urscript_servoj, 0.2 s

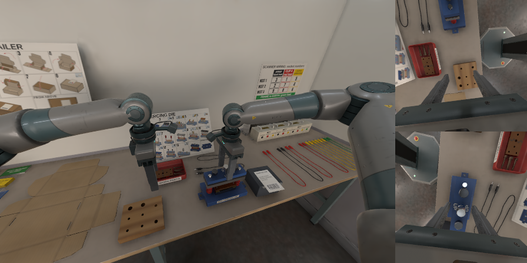R joints 115 47 -113 120 -77 78 -25, 516 -237 942, 0 0 -100, 100 6 0, 68. L joints 99 24 -83 114 102 -97 4, 498 51 998, 0 0 -100, -100 -5 0, 76. Torso joints 627. Base. Camera 144 -23 1377, 84 -20 -50, -24 -97 0
servoj([2.0125, 0.8183, -1.9750, 2.0979, -1.3510, 1.3623, -0.4304]) # right
rq_move(120) # right
servoj([1.7361, 0.4244, -1.4424, 1.9932, 1.7875, -1.6843, 0.0731]) # left
rq_move(103) # left
set_torso([0.627])
set_base([0.000, 0.000, 0.0000])

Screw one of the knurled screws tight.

servoj([2.0563, 0.8031, -1.9127, 2.0729, -1.2729, 1.4305, -0.6271]) # right
rq_move(183) # right
servoj([1.7364, 0.4242, -1.4422, 1.9918, 1.7879, -1.6848, 0.0719]) # left
set_base([0.000, 0.000, -0.0002])
